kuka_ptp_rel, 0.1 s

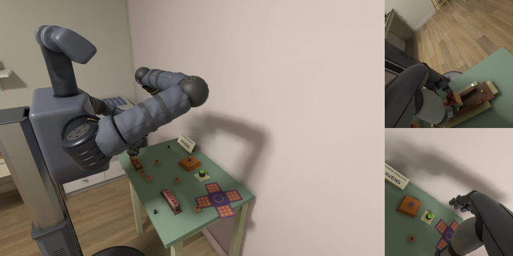R joints 111 11 -88 112 -105 95 -79, 437 57 417, 0 0 -100, 100 0 0, 96, tips 15 -12 123, 21 106 124, 4 106 125, -13 107 122, -28 104 102. L joints 39 58 -68 99 85 -101 -140, 326 333 60, 0 0 -100, 100 2 0, 9, tips 15 -30 124, 16 -61 125, 7 -45 63, -10 -43 56, -22 -42 51. Torso joints 798. Base. Camera 42 -777 795, 49 75 -44, 84 -54 2

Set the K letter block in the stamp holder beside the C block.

L: PTP_REL {A1 -0.34, A2 -0.22, A3 -0.19, A4 -0.40, A5 -0.36, A6 0.47, A7 -0.23}
L: GRIP(0.0)
